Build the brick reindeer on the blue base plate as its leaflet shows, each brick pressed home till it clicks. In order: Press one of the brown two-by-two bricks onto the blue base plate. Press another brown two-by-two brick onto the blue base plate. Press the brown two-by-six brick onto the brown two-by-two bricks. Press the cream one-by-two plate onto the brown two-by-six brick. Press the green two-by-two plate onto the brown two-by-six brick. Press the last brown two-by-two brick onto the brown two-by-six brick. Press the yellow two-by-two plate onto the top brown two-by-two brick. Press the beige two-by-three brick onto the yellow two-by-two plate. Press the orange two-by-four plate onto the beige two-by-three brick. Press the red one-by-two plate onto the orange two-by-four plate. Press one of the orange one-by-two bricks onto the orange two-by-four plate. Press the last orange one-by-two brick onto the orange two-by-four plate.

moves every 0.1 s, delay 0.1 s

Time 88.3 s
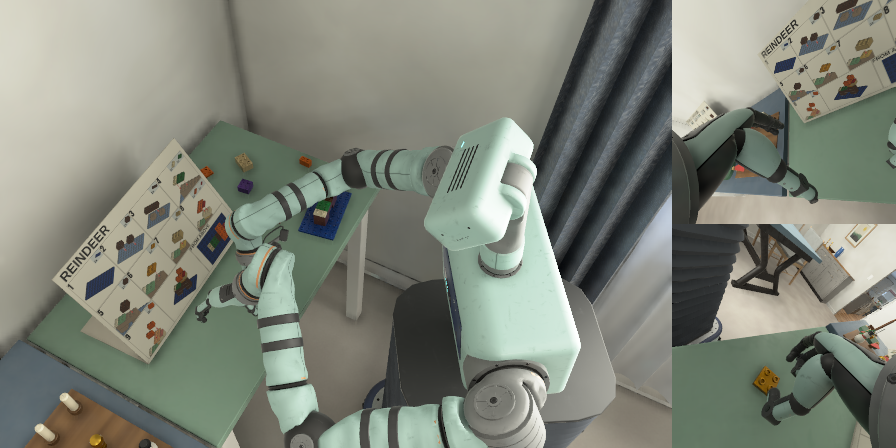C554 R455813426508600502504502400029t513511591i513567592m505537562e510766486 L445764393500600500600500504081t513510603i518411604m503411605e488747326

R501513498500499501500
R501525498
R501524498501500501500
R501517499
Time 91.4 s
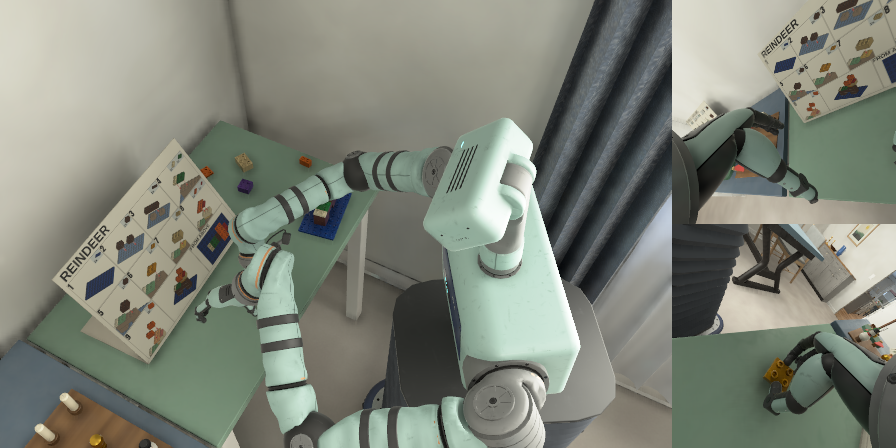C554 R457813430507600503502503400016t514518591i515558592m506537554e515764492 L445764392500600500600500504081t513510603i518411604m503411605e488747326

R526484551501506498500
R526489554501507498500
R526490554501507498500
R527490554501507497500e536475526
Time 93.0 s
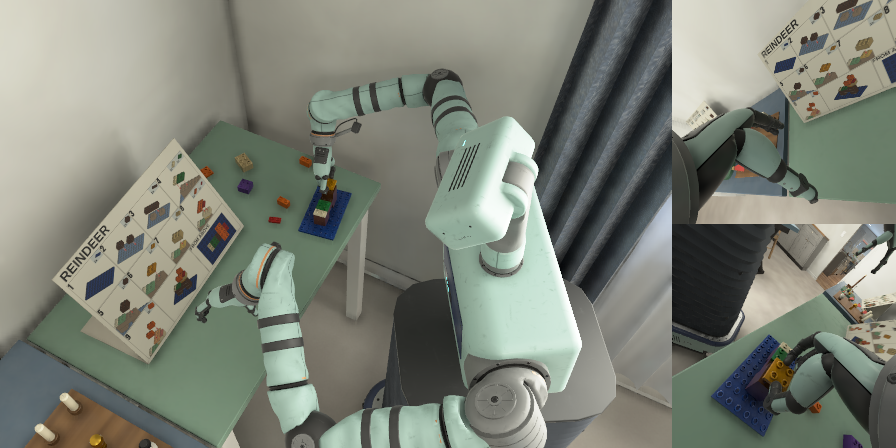C554 R492802504515599503470508405017t514518591i515558592m506538552e558736518 L445764392500600500600500504081t513510603i518411604m503411605e488747326

hold
R501504499503501497500
R501506499505502495500
R501505499504501497500
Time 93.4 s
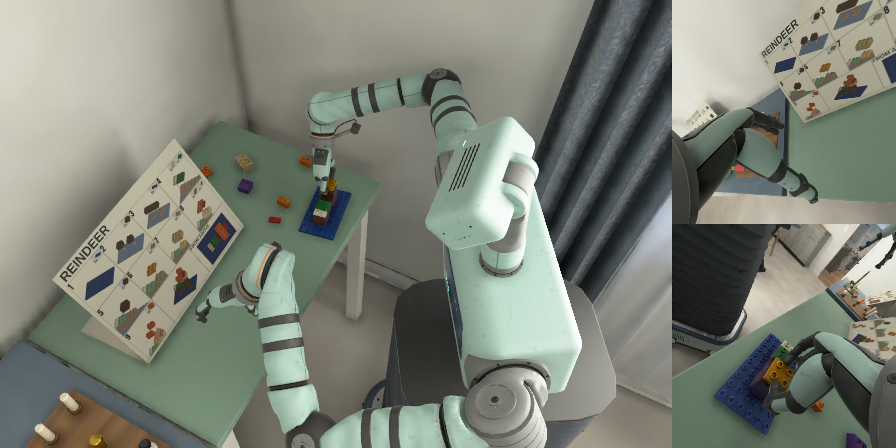C554 R492803504519598507469513406017t514518591i515558592m506538552e557735518 L445764392500600500600500504081t513510603i518411604m503411605e488747326

R501504498
R501504499
R501504499
R501503499
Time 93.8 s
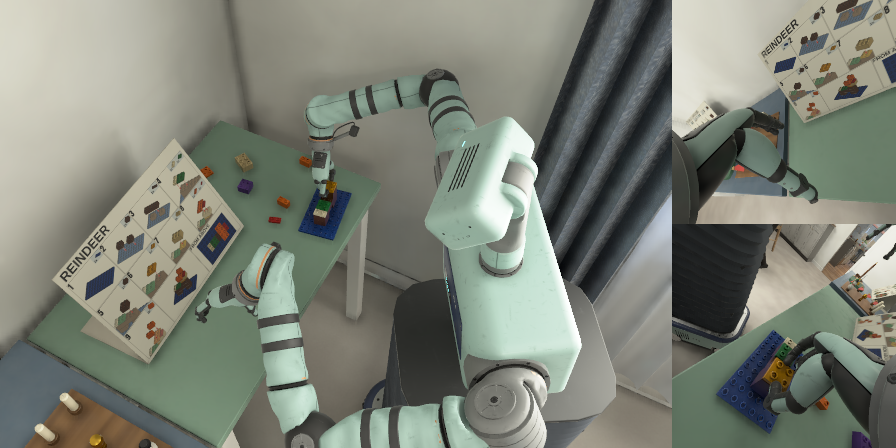C554 R492805504520598508469514406017t515518591i515558592m506538552e556736518 L445764392500600500600500504081t513510603i518411604m503411605e488747326

hold
hold
R501503499t500509496i501491496
R501505499t500511495i502489495
R501506499
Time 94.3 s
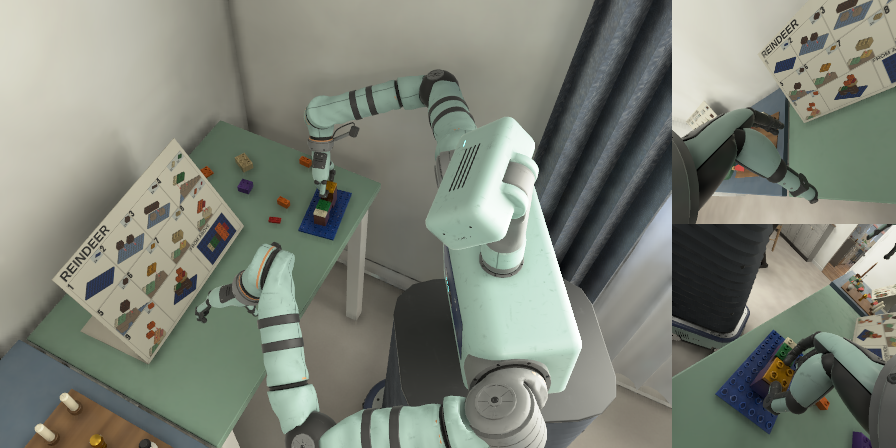C554 R492805504520598509470514406017t515518591i515558591m506538552e556736518 L445764392500600500600500504081t513510603i518411604m503411605e488747326

R501506499
R502506499i501489496
R502506499
R502506499
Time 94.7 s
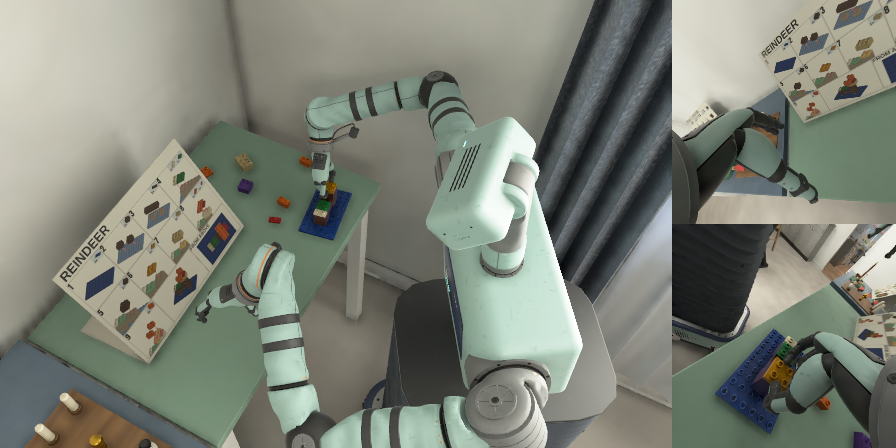C554 R492806504520598509469514406017t515518591i515558591m506538552e556737518 L445764392500600500600500504081t513510603i518411604m503411605e488747326

hold
R501507500
hold
hold
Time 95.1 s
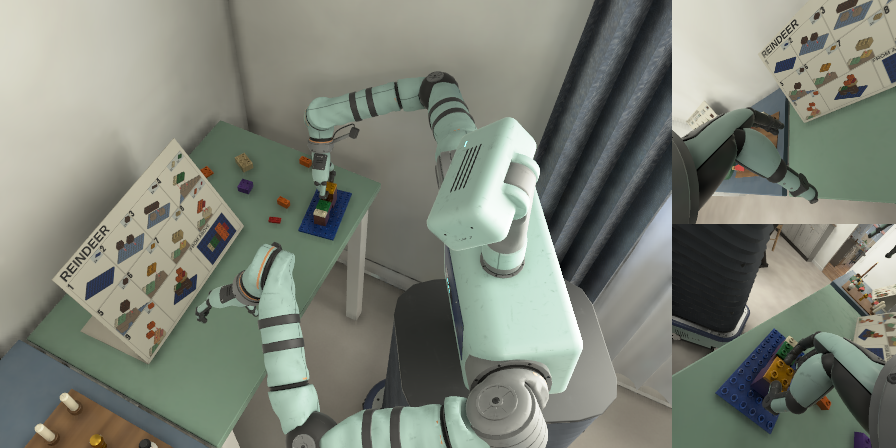C554 R492806504520598509470515406016t515519590i515557591m506538552e556737518 L445764392500600500600500504081t513510603i518411604m503411605e488747326

hold
R501501500t499505499i500495499
R502501499t500500501i500499500
Rt500499500i500501500
Rt500498500i500502500
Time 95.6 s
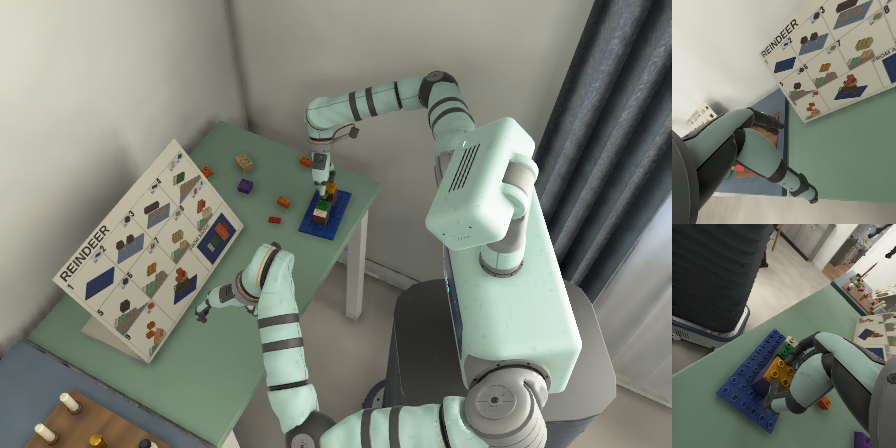C554 R492806504520598509470515406017t515518591i515558591m506538552e556737518 L445764393500600500600500504081t513510603i518411604m503411605e488747326

Rt500497500i500502500
Rt500496500i500503500
Rt498492500i499508500m500499504
R501497500t498495500m500500505
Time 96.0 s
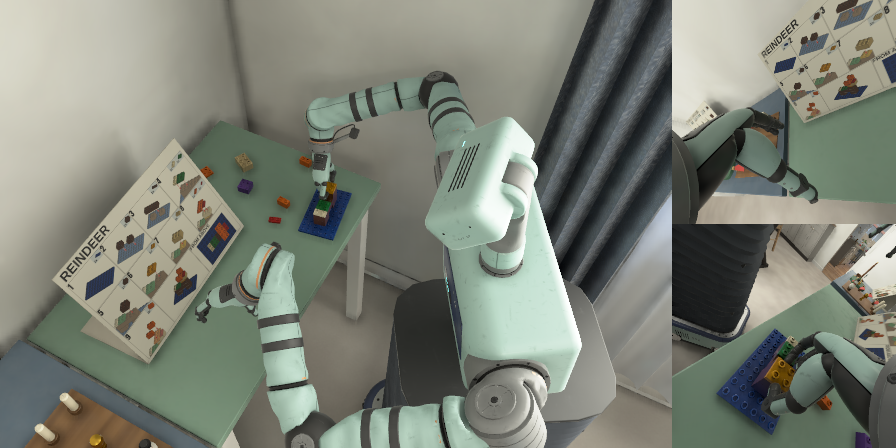C554 R493806504520598508470514406024t514513591i514562591m506537553e556737518 L445764392500600500600500504081t513510603i518411604m503411605e488747326

R501481499m500500505
R501466499m500500505
R501475499m500500504
R501492498500500499500m500499504
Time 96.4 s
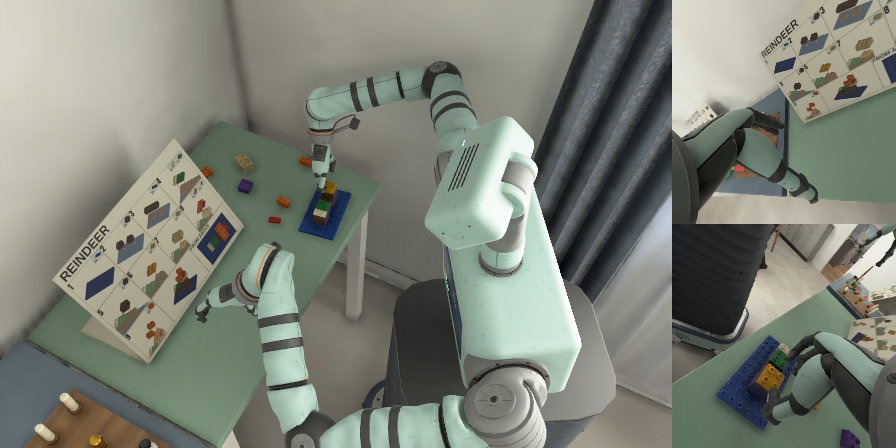C554 R492796504519598509469515406029t513511591i514567591m506537560e557729519 L445764392500600500600500504081t513510603i518411604m503411605e488747326

hold
hold
B501500500
B509497500
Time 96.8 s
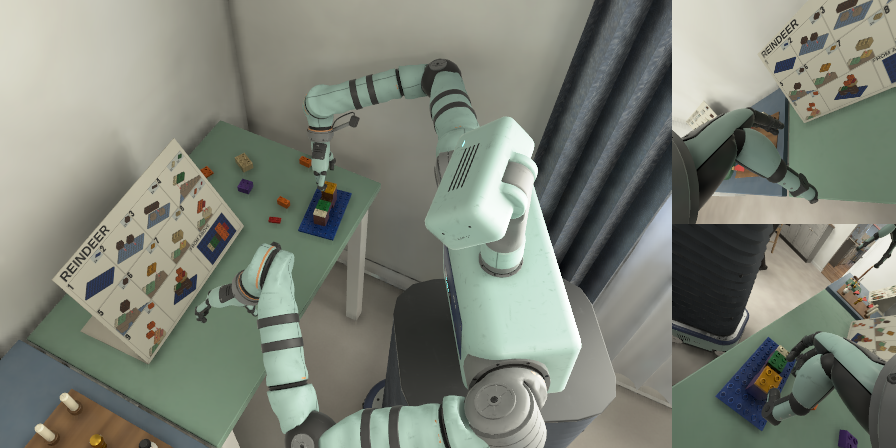C554 R492796504520598509469515406028t513511591i514567591m506536562e557729519 L445764393500600500600500504081t513510603i518411604m503411605e488747326

B523492501
B536488502
B544485502
B544485502
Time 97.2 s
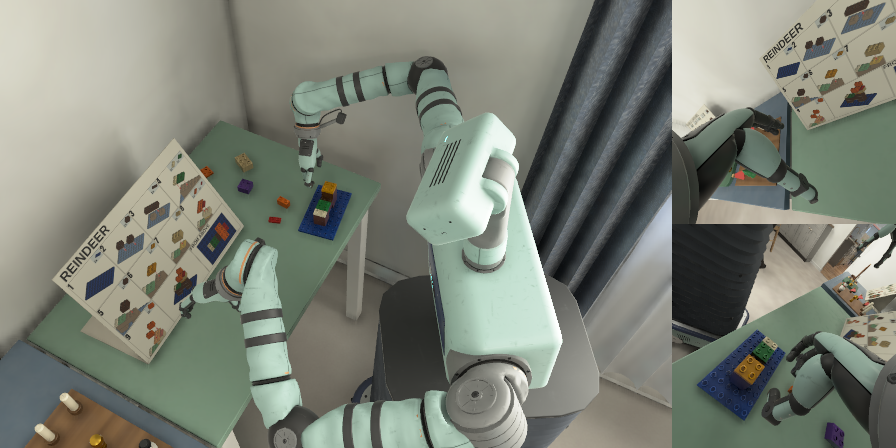C554 R478796508520598509470515406028t513511591i514567591m506536562e542729523 L431764396500600500600500505081t513510603i518411604m503411605e474747330

B538487502
B526491501
hold
hold
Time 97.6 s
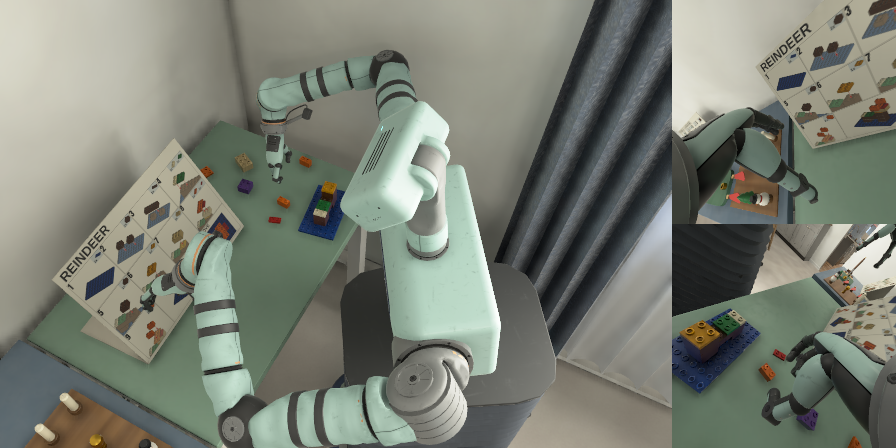C554 R464797511521597509470515406028t513511591i514567591m506536562e531729526 L417765399501600500600499505081t513510603i518411604m503411605e462748332

hold
hold
hold
hold
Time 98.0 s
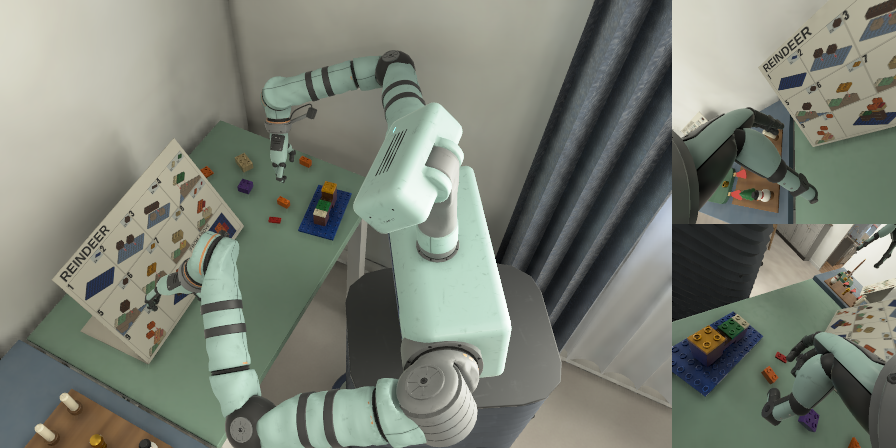C554 R466796511520598509470515406028t513511591i514567591m506536562e530729526 L419764399500600500600500505081t513510603i518411604m503411605e463747333

hold
R503499499
hold
hold
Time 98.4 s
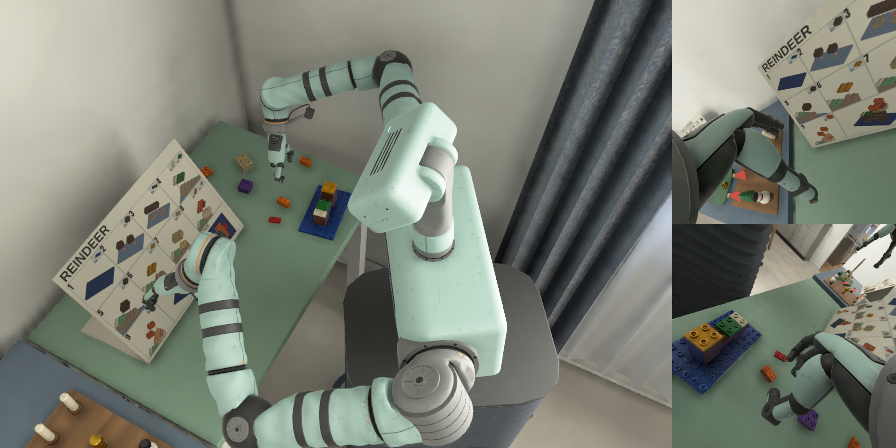C554 R466796511520598509470515406028t513511591i514567591m506536562e530729526 L419764399500600500600500505081t513510603i518411604m503411605e462747332

R495502504500503501500
R488504509499507502500
R478507518499513504500
R469510526499518506500
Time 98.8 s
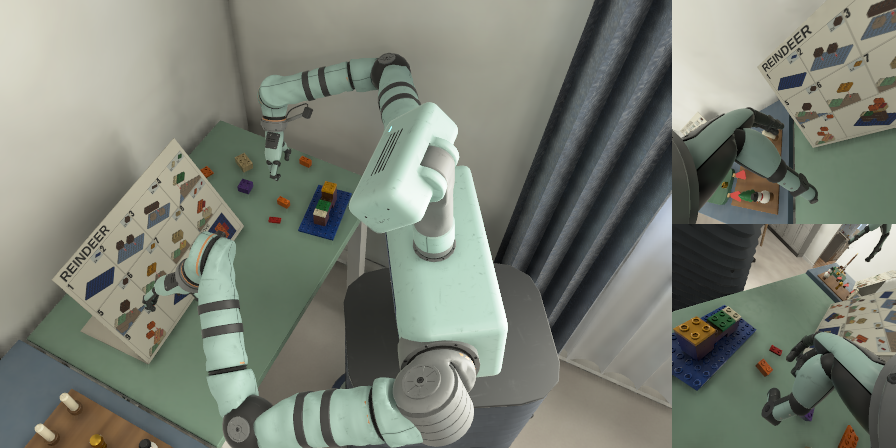C554 R460798516518598505459512409028t513511591i514567591m506536562e528733526 L419764399500600500600500505081t513510603i518411604m503411605e463747332

R465511530499521507500
R463511531500522507500
R462511532501523508500
R463511531501523508500
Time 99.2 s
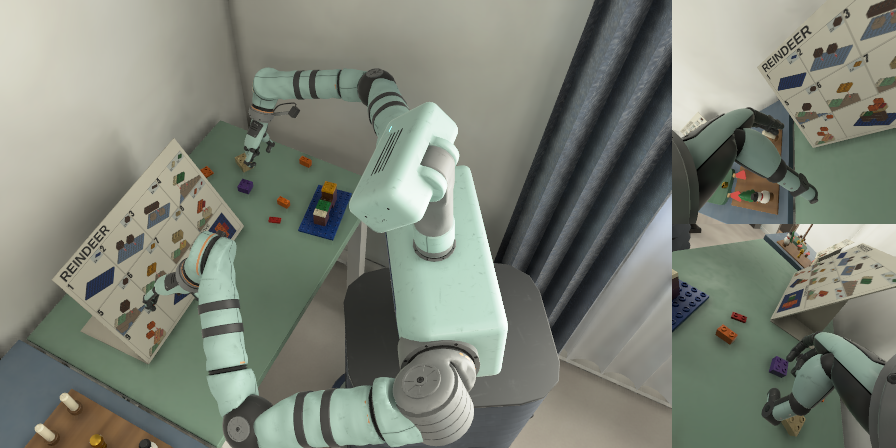C554 R443803529509600499432506427028t513511591i513567591m506536562e519743523 L419764399500600500600500505081t513510603i518411604m503411605e463747332

R467513527502520507500
R473514522503517506500
R483513514503512505500
R493511507502506503500
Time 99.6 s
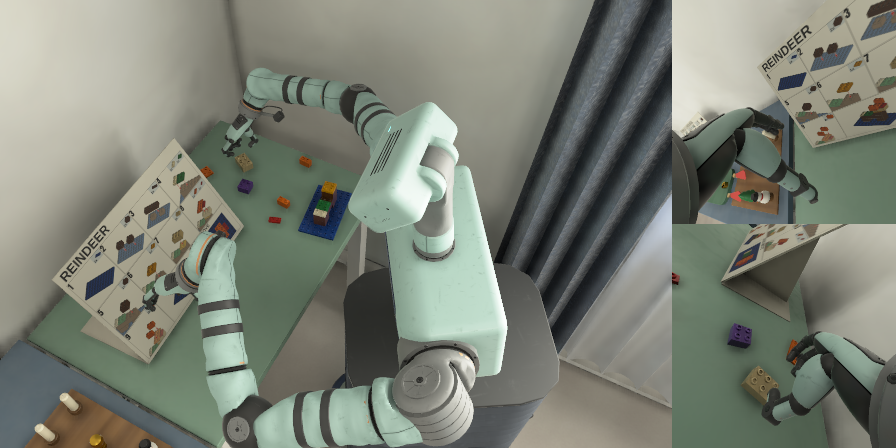C554 R431808539501600499416501446028t513511591i513567591m506536562e510749519 L419764399500600500600500505081t513510603i518411604m503411605e462747332

R498507503
hold
hold
hold
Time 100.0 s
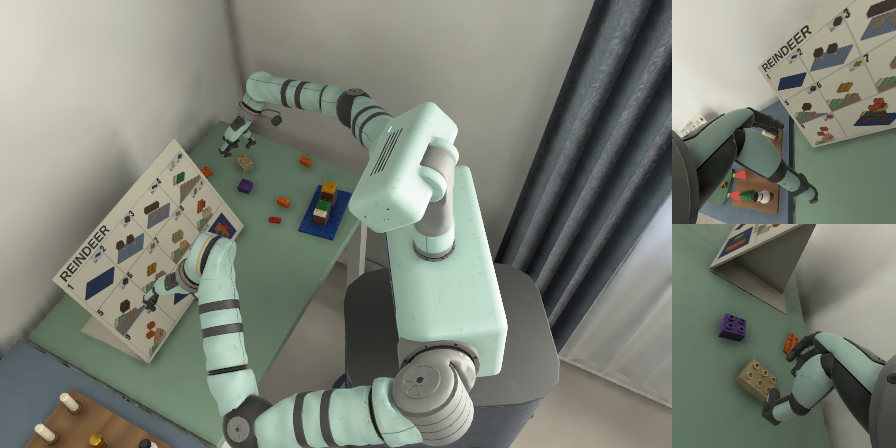C554 R430810540500600500415500448028t513511591i513567591m506536562e509750518 L419764399500600500600500505081t513510603i518411604m503411605e463747332

R503512499501498500500
R505523500501496500500
R504523500500497501500
R502516499
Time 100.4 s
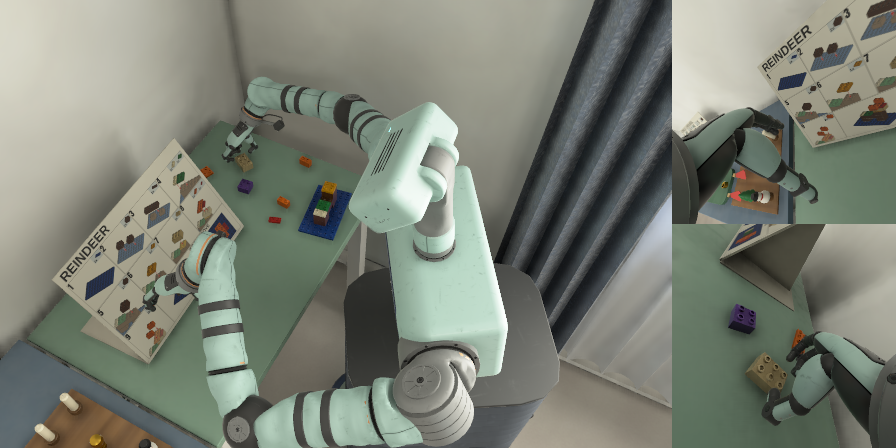C554 R431818540500600500417500445028t513511591i513567591m506536562e506754515 L419764399500600500600500505081t513510603i518411604m503411605e463747332

R501508499
R501502499
hold
hold
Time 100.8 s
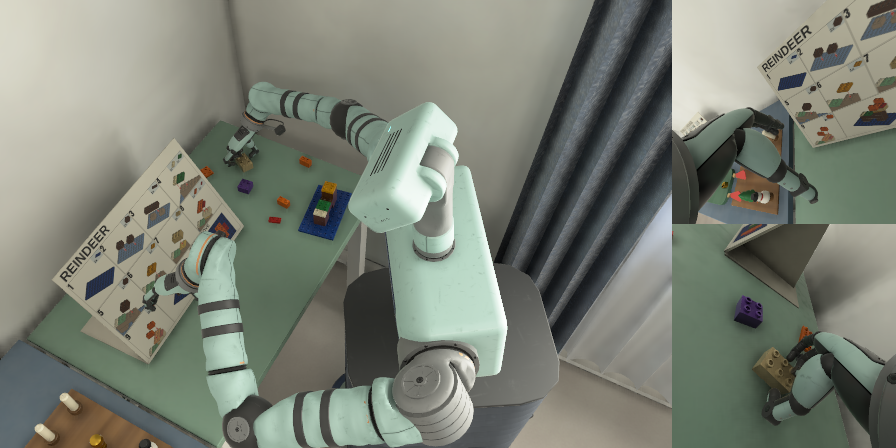C554 R431820540500600500417500445028t513511591i513567591m506536562e505755514 L419764399500600500600500505081t513510603i518411604m503411605e463747332

Rt500503500i500498501
Rt501505500i500495501
Rt501505500i500495500
Rt501504500i501495500
Ri501495500
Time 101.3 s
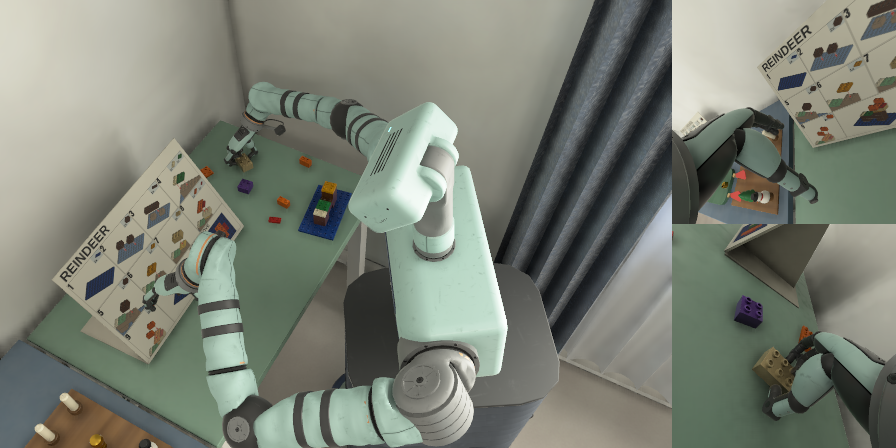C554 R431820540500600500417500445021t514516591i514562592m506536562e505755514 L419764399500600500600500505081t513510603i518411604m503411605e463747332

Ri501495500
Rt500501500i500495500
Rt500500499i500498499
Rt500505498i501495497m500500498
